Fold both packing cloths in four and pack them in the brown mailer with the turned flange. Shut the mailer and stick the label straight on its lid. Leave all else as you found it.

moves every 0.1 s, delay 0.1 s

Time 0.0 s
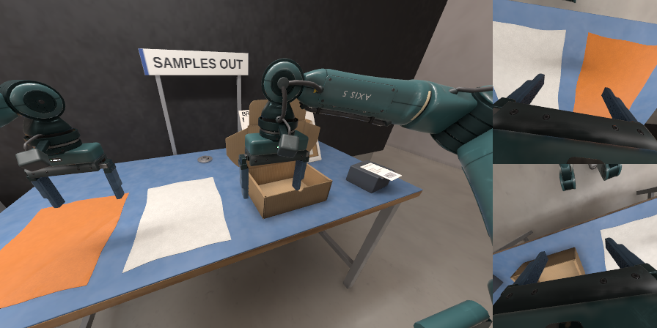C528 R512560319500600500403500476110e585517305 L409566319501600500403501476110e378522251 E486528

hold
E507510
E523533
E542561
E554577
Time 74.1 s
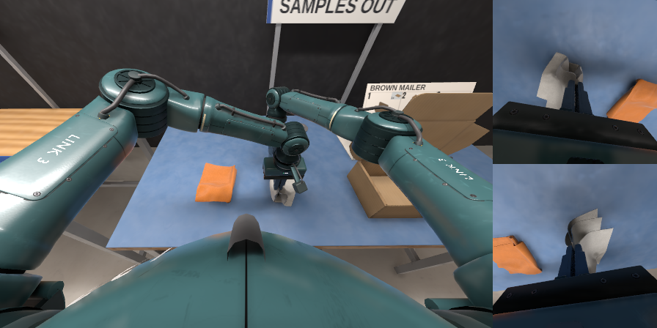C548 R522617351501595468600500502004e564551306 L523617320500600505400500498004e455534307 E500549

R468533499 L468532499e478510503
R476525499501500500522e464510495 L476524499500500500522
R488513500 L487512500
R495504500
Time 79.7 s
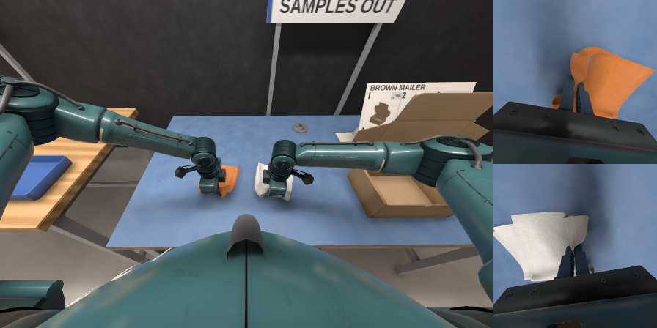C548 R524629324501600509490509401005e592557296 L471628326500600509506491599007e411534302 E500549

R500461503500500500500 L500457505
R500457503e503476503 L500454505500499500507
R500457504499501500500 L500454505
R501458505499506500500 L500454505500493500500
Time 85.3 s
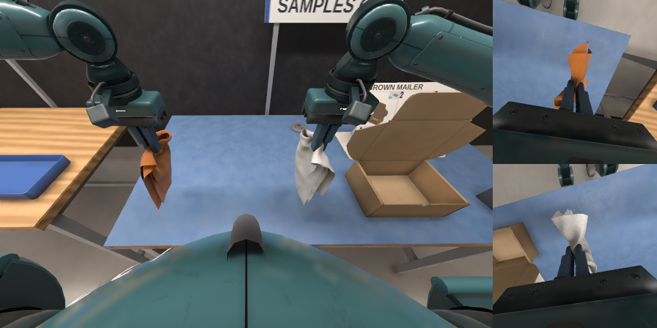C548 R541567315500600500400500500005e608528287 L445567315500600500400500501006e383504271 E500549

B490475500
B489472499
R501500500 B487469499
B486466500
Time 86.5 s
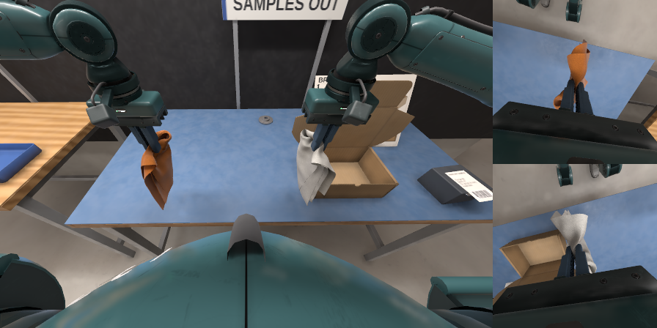C548 R541567315500600500400500500005e607529287 L445567315500600500400500501006e382504272 E500549

B487468500
B488471500
B489475500
B491479499
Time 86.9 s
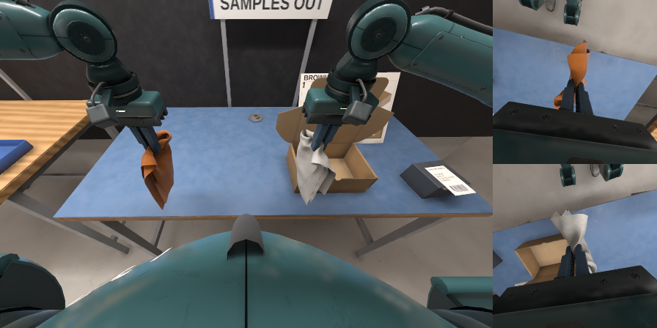C548 R541567315500600500400500500005e607529287 L445567315500600500400500501006e382504272 E500549

B493484499
B495488500
B497493500
hold
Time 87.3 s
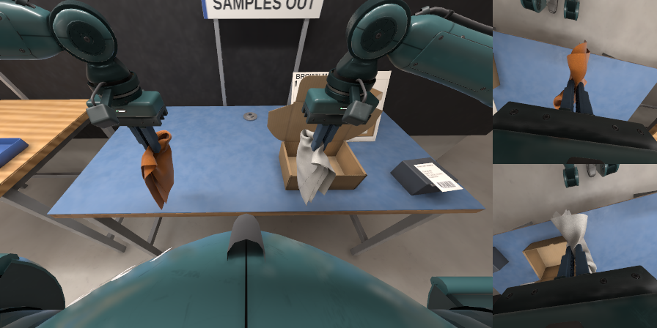C548 R541567315500600500400500500005e608529287 L445567315500600500400500501006e383504271 E500549

B500497500
B501493501
B502488501
B502484500
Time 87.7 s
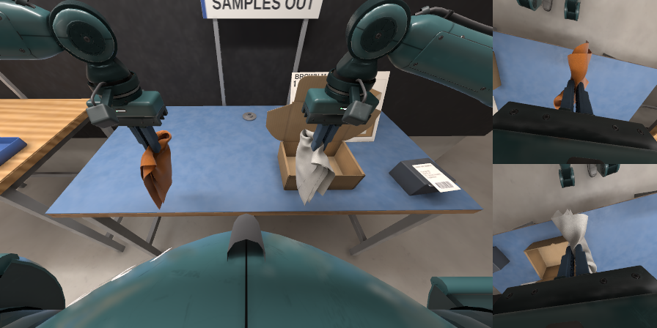C548 R541567315500600500400500500005e608529286 L445567315500600500400500501006e384504271 E500549

B502479500
B503475501
B504472501
B504469501
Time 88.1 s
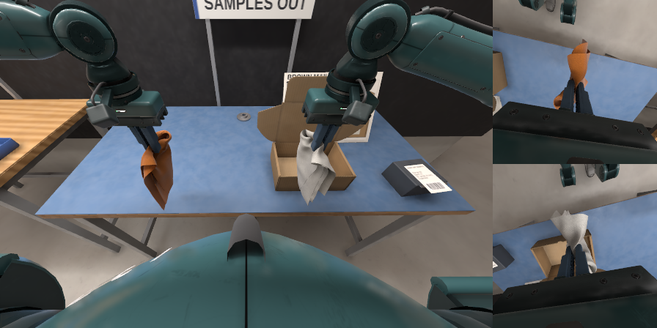C548 R541567315500600500400500500005e607529286 L445567315500600501400500501006e382504271 E500549

B504467501
B504465501
B504463501
B505461501
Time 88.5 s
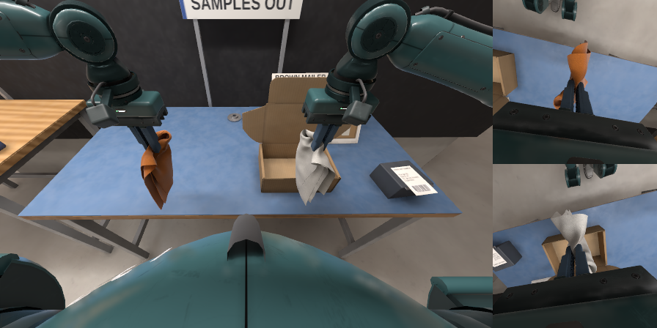C548 R541567315500600500400500500005e607528286 L445567315500600500400500501006e382504271 E500549

B505461501
B505461501
B505461501
B505462501
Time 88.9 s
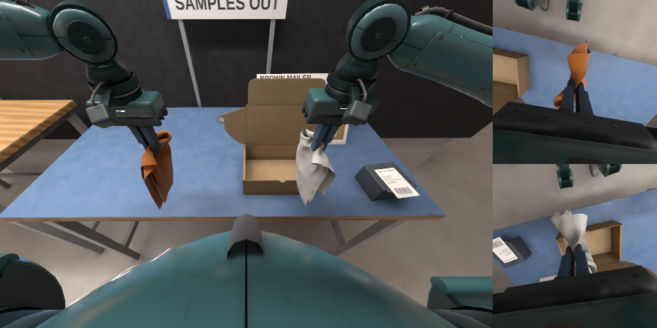C548 R541567315500600500400500500005e606528286 L445567315500600500400500501006e382504271 E500549

B504463501
B504466501
B504468501
B504471501
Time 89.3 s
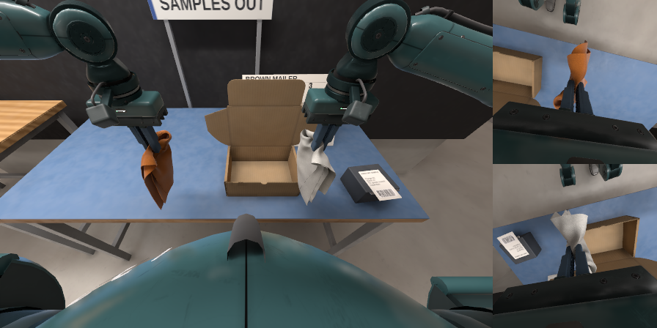C548 R541567315500600500400500500005e607529286 L445567315500600500400500501006e382504271 E500549

B503474501
B502478500
B502482500
B502486500
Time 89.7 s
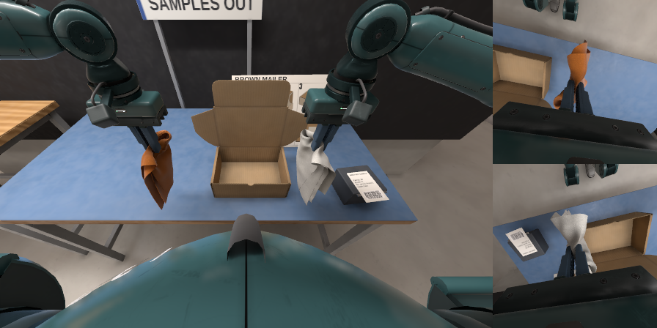C548 R541567315500600500400500500005e607528286 L445567315500600500400500501006e383504271 E500549

B501491501
B501495500
hold
hold
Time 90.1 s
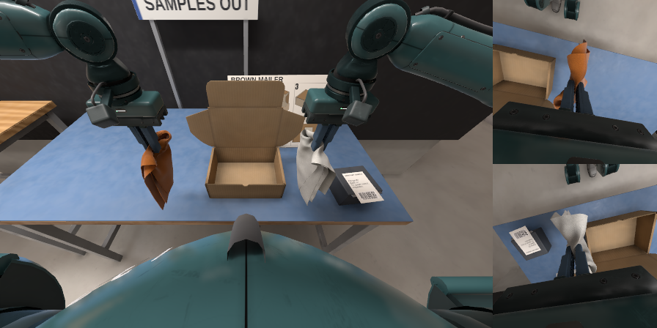C548 R541567315500600500400500500005e608529287 L445567315500600500400500501006e384504271 E500549

hold
hold
hold
hold
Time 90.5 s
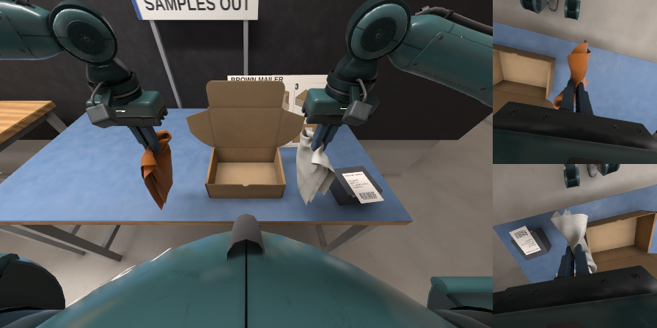C548 R541567315500600500400500500005e608529287 L445567315500600500400500501006e384504271 E500549

hold
hold
hold
hold
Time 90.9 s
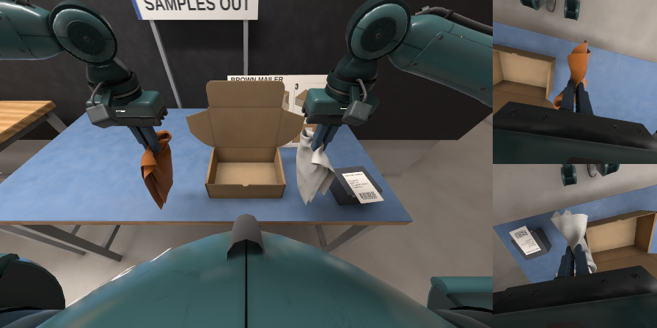C548 R541567315500600500400500500005e608529286 L445567315500600500400500501006e384504271 E500549

L509500506
L519501513
L530501521500500500507
L537500526
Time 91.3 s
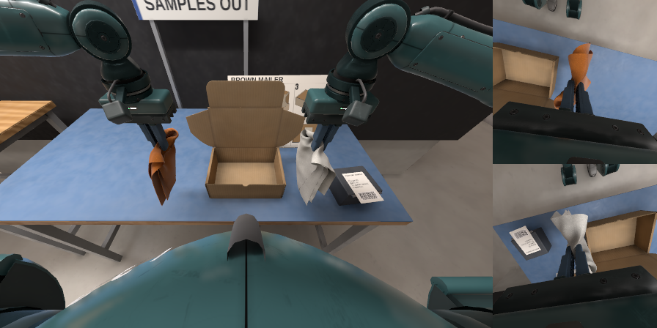C548 R541567315500600500400500500005e608528287 L450567319500600500400500501006e387503275 E500549

L540501528e539492530
L540501528
L539501528
L539502527
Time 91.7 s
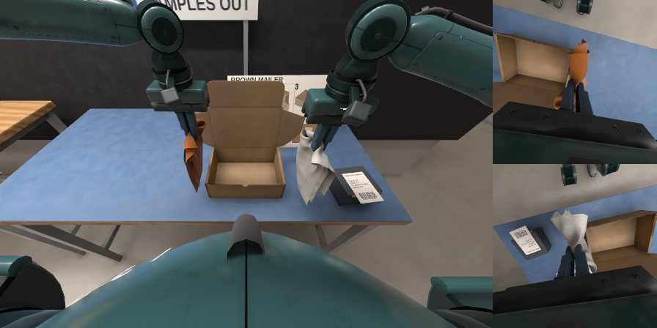C548 R541567315500600500400500500005e608528287 L466568330500600500400500501006e403500287 E500549

L536511525
L530522521
L519536513e522515515
L509544505500500500500e513517512
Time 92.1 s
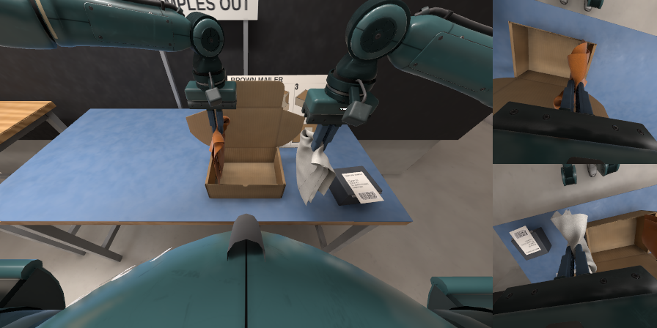C548 R541567315500600500400500500005e608529286 L480574339500600500400500501006e418504297 E500549

L503548501e508520511
L503547500e507521510
L513541500
L523533500
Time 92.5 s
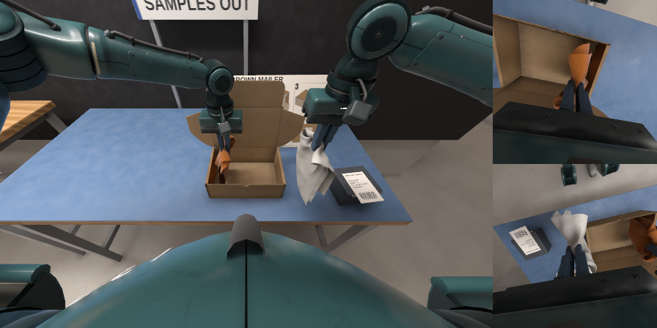C548 R541567315500600500400500500005e608528286 L483594340500600500400500501006e423512301 E500549

L529529500
L529528500
L529528501
L529528500e531519506
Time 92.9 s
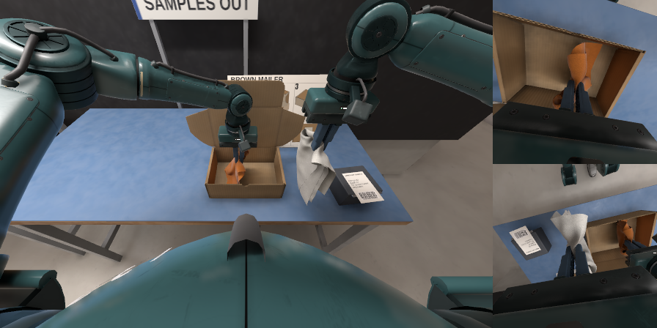C548 R541567315500600500400500500005e608528286 L495606340500600500400500501006e433520306 E500549

L529529500e532519504
L529528500
L529528500
L528527500
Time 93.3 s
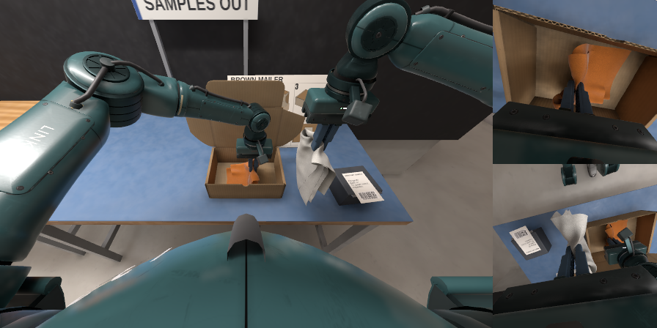C548 R541567315500600500400500500005e608528287 L507618340500600499400500501006e446529307 E500549

L524524500
L518518500501500500528
L510509500
hold
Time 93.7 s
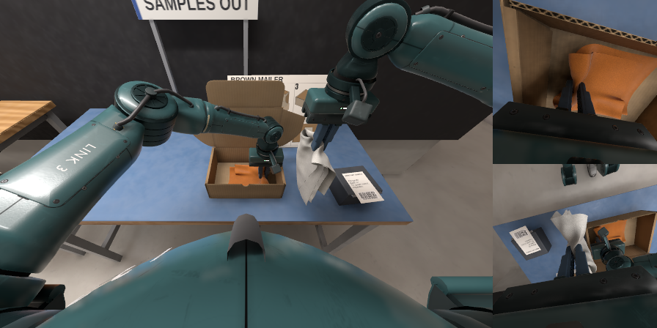C548 R541567315500600500400500500005e608528286 L516627340500600500400500501015e456538306 E500549

hold
L500500500
hold
L500497500
L500479500
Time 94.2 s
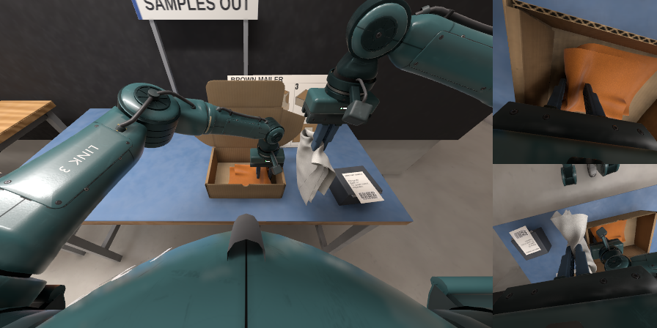C548 R541567315500600500400500500005e608528286 L516627340500600500400500500034e457539306 E500549

L500459500e494472501
L500447501e492464499
L498447500e491466498
L490450499e483467497
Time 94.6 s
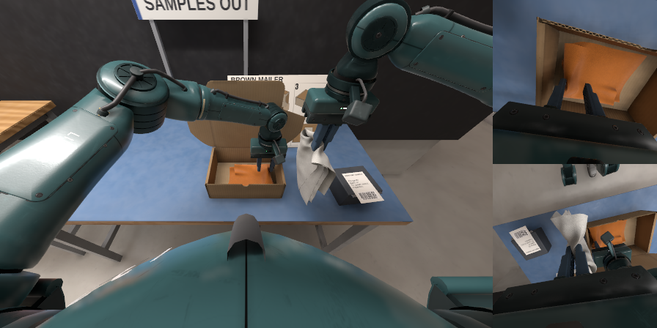C548 R541567315500600500400500500005e608528287 L516613340500600501400500501034e455530306 E500549

R499500501 L479455497
R493500508 L466467495
R486500516 L455479493499500500536
R479501526 L450489492
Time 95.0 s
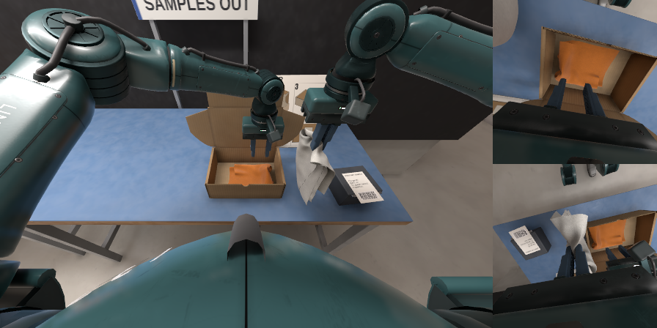C548 R540567316500600500400500500005e607528288 L508595339500600501400500501034e444517305 E500549

R476501530 L452492492e456486491
R483501521 L469496494
hold
R500500501
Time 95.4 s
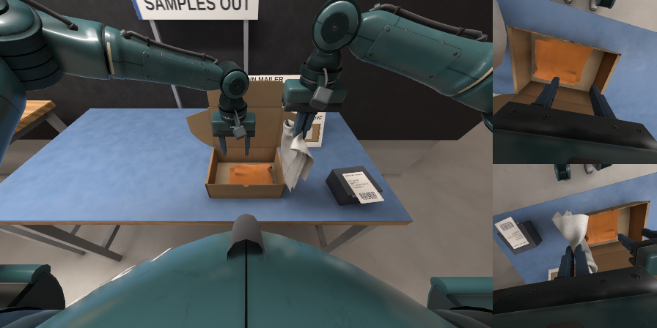C548 R532567326500600499400500500005e598528295 L490591336501600500400501500062e427511302 E500549

hold
hold
hold
hold
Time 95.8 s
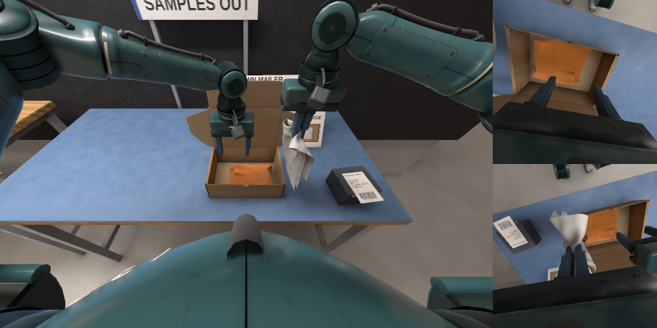C548 R532568326500600500400500500005e598528295 L490591336500600500400500501070e427512302 E500549

hold
R488501514 L480497493
R477502528 L460493486
R471510532 L450491481e454488480
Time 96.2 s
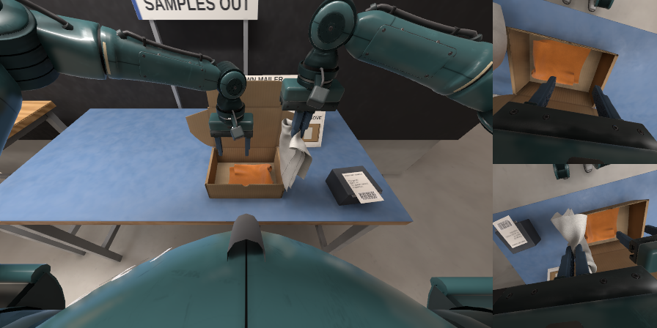C548 R530568328500600500400500500005e595528296 L487591335500600500400500501070e424511302 E500549

R475519529 L452491477
R485531518 L455491475
R492540509 L454491474
R496546503e500519501 L454491474e457497467
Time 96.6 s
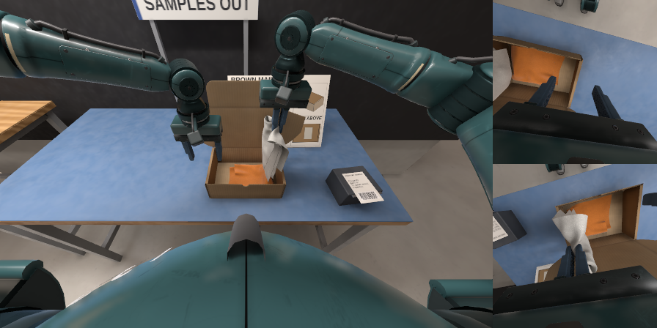C548 R520575339500600499400500500005e584531302 L467587326500600500400500501070e404507292 E500549

R495545501 L456491475e460498465
R487539500 L463492479e466502468
R476532500 L472494484e474509476
R471529500 L484497492
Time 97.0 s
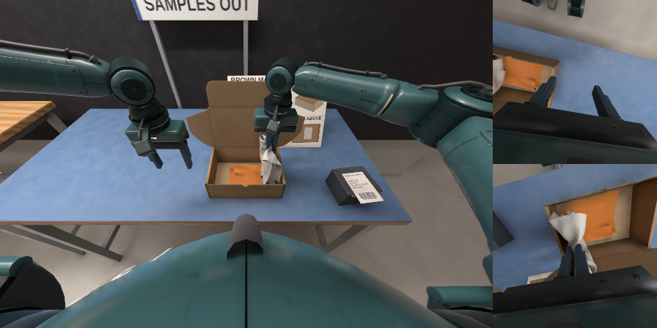C548 R517593340500600500400500500005e582539303 L450583316500600500400500501070e388507278 E500549

R471528500
R471529500
R471529500
R470529500
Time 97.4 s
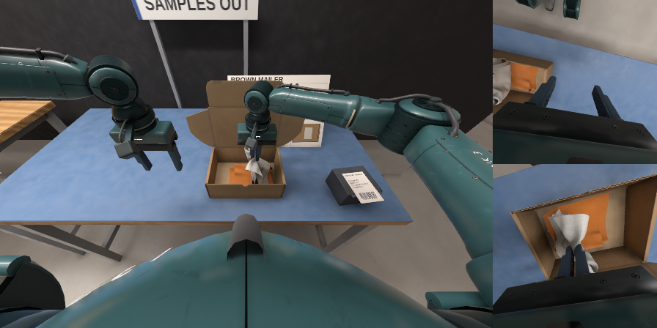C548 R505605340500600500400500500005e572545306 L446582314500600500400500501070e384509275 E500549

R470528500
R470528500
R472527500
R476523500
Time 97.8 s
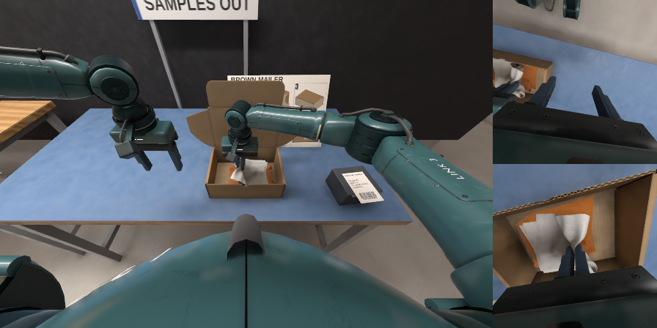C548 R493617340501600500400501500005e559552306 L446582314500600500400500501070e384509275 E500549

R482517500500500501529
R490510500
hold
hold
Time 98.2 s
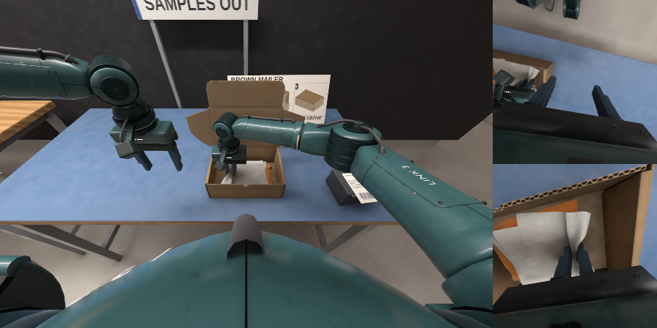C548 R485625340500600500400500500018e550556305 L446582314500600500400500501070e384509275 E500549

hold
hold
R500495500e500493502
R500473500
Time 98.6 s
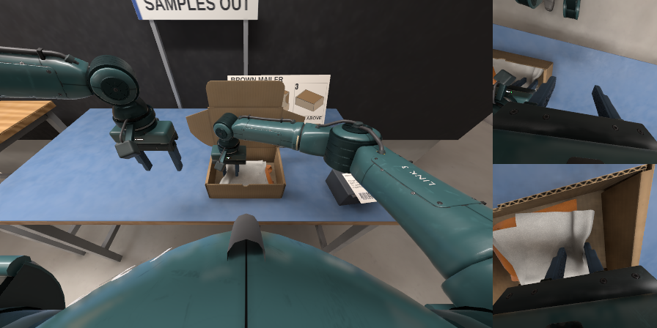C548 R485625340500600500400500500034e550556305 L446582314500600500400500501070e384509275 E500549

R500449500
R501435499
R504435498
R515441494e517470503
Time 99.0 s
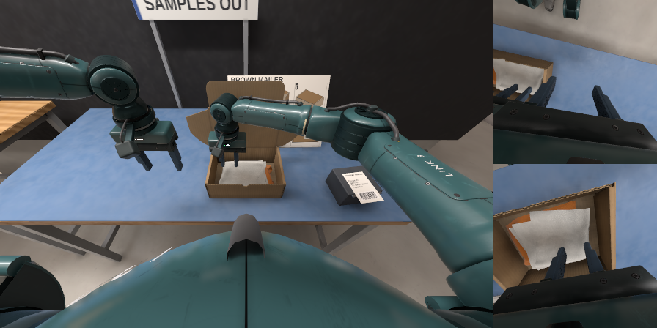C548 R485607340499600500400499500034e553547307 L446582314500600500400500501070e384509275 E500549

R529451488e532474501
R546468483e550484496
R557485478e559493491
R561494476
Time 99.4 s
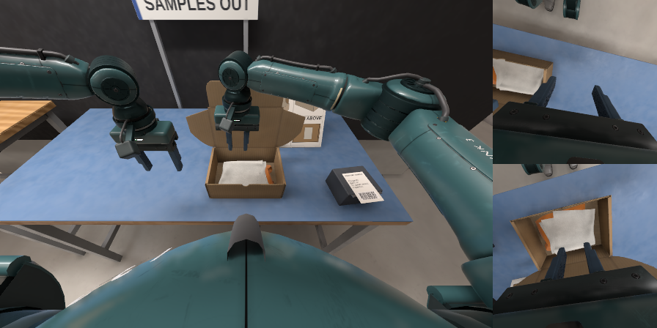C548 R496587336499600501400499500034e566537307 L446582314500600500400500501070e384509275 E500549

R562496476
R562497476499500499500
R562498476
R562497475
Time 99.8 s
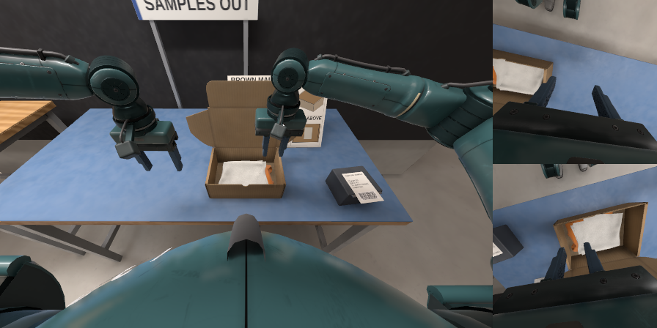C548 R521584326499600501400499500034e591537299 L446582314500600500400500501070e384509275 E500549

R560497476e551497459
R551498480
R539499485500500499500
R521500491
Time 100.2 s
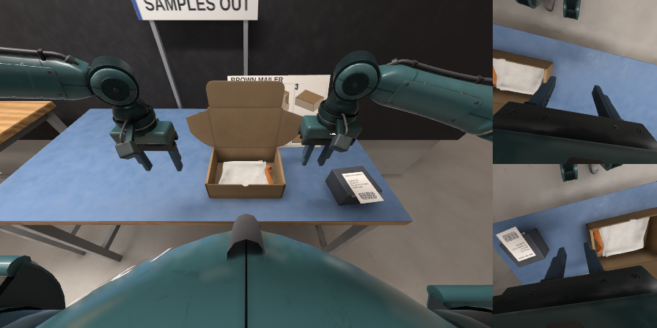C548 R545583316499600500400499500034e612536283 L446582314500600500400500501070e384509275 E500549

hold
hold
hold
hold
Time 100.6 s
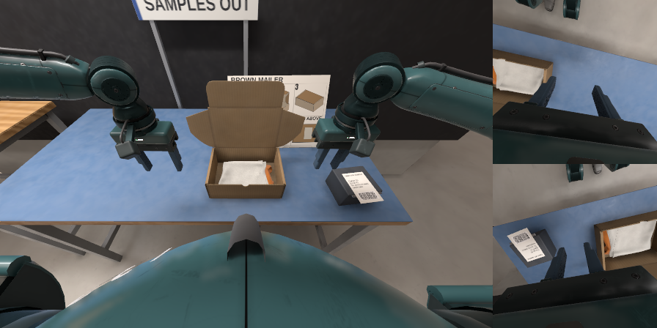C548 R550582314500600500400500500034e616537279 L446583314500600500400500501070e384509275 E500549

hold
B500501495
B500503486
B500505476
B500507466
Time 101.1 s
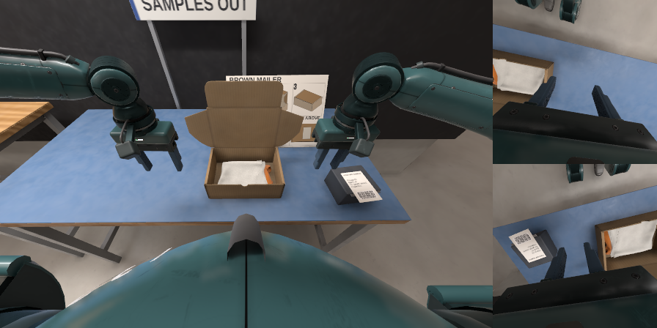C548 R550583314500600500400500500034e616537279 L446583314500600500400500501070e384509275 E500549

B500509457
B500511448
B500512440
B500513433
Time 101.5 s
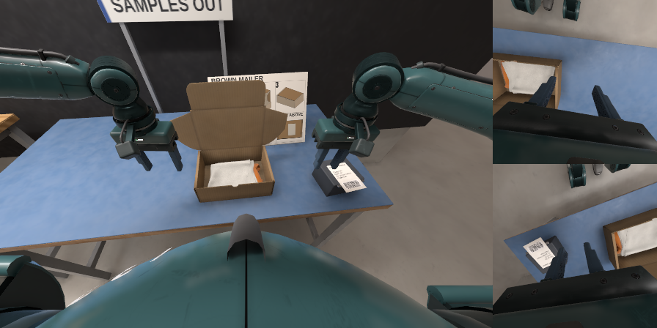C548 R550583314500600500400500500034e616537279 L446583314500600500400500501070e384509275 E500549

B500514427
B500515423
B500516420
B501517418
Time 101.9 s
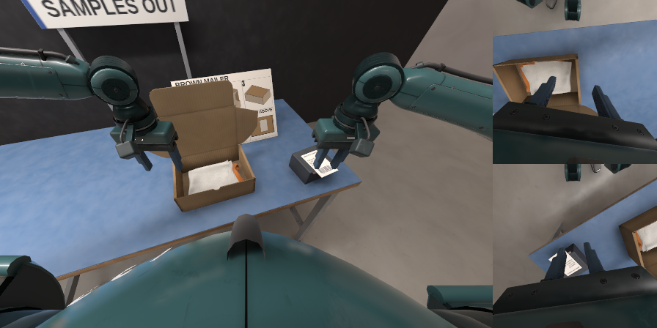C548 R550583314500600500400500500034e616537279 L446583314500600500400500501070e384509275 E500549

B501517416
B501517416
B500516417
B500516420
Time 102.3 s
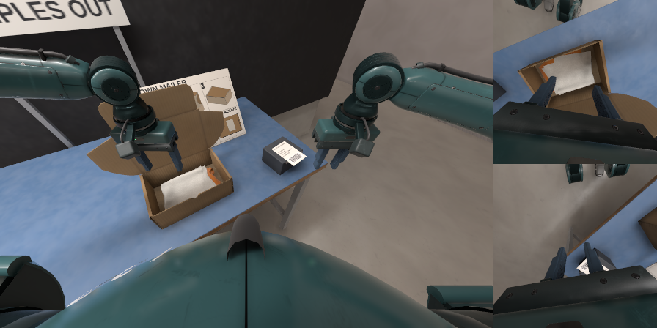C548 R550583314500600500400500500034e616537279 L446583314500600500400500501070e384509275 E500549

B500515424
B500514429
B500513435
B500512442
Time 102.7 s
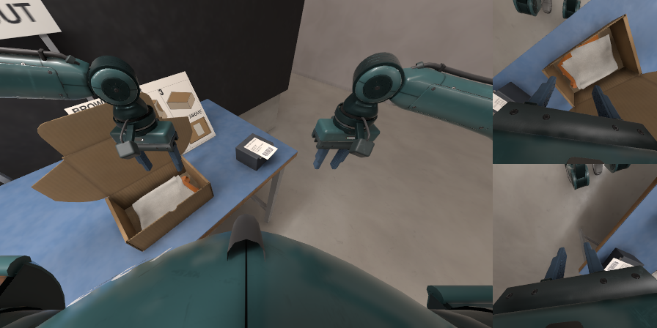C548 R550583314500600500400500500034e616537279 L446583314500600500400500501070e384509275 E500549

B500510451
B500508460
B500506469
B500504479
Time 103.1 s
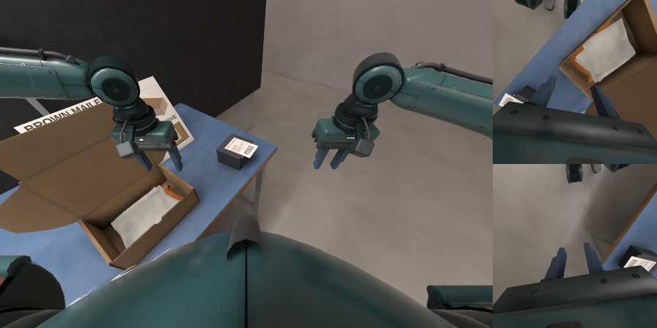C548 R550583314500600500400500500034e616537279 L446583314500600500400500501070e384509275 E500549

B500502489
hold
hold
L498499499
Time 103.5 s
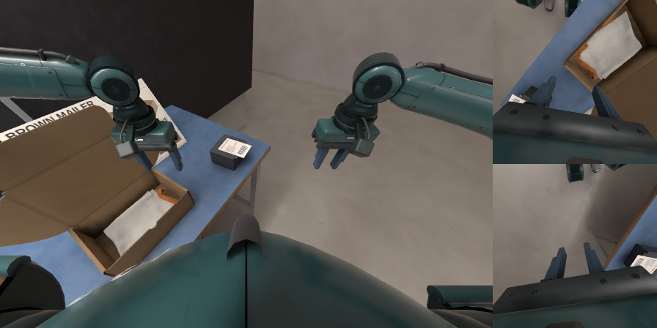C548 R550583314500600500400500500034e616537279 L446583314500600500400500501070e384509275 E500549

L490494492501498501500
L479488484502495501500
L466482475503492502500e467517459
L457477469504490502500
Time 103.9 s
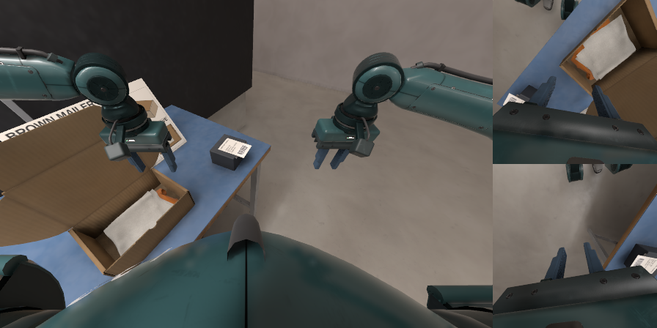C548 R550583314500600500400500500034e616537279 L441580311499600501400499497070e380510270 E500549

L452475465505489503500
L452474464504489503500
L452474465504489503500
L454475467503490503500
